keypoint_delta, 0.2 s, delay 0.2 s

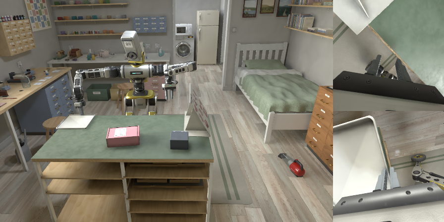R -760 863 1836, 0 100 0, 4 0 100, 10. L 3 743 1849, 0 97 -26, -86 -13 -50, 41. Base. Camera 1704, -1 42 91, 100 3 0

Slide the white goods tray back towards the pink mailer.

R499505498501499509501499489 B500500500
